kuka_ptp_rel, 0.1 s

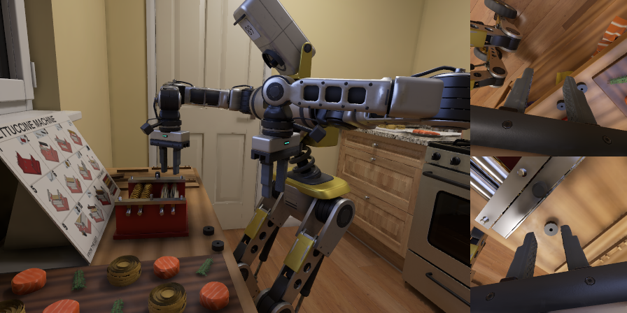R joints 94 34 -95 105 93 -87 -145, 418 -107 103, -1 0 -100, 59 -81 -1, 32. L joints 109 72 -102 131 -80 91 -16, 315 258 141, -4 -2 -100, 97 25 -4, 40. Torso joints 339. Base. Camera 709 703 341, -53 -82 -22, -84 54 5

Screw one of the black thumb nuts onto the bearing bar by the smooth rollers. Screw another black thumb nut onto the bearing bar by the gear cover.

R: PTP_REL {A1 -1.62, A2 1.22, A3 -0.96, A4 1.57, A5 -1.93, A6 1.37, A7 1.95}
R: GRIP(39.1)
L: PTP_REL {A1 -1.69, A2 -3.98, A3 -0.33, A4 -2.32, A5 -0.86, A6 -1.84, A7 11.63}
